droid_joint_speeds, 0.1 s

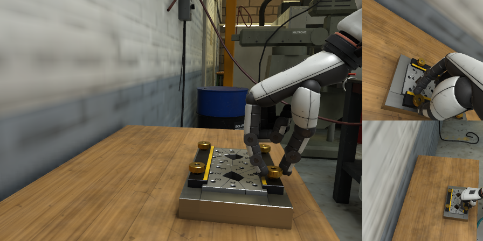R joints -35 -20 141 -59 49 68, 438 151 76, 3 -1 -100, 96 -27 3, 2, tips 8 50 177, 35 83 178, 10 63 98, -14 59 89, -30 58 80. Torso joints 455. Base. Camera 520 618 243, 16 -97 -20, -99 -16 1

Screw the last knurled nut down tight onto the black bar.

[0.00, 0.00, 0.00, 0.00, 0.00, 0.00, 1.00, 0.021, 0.002, 0.000, -0.015, 0.006, 0.002, 0.000, 0.000, 0.000, 0.000, 0.000, 0.000, 0.000, 0.000, 0.000, 0.000, 0.000, 0.000, 0.00]
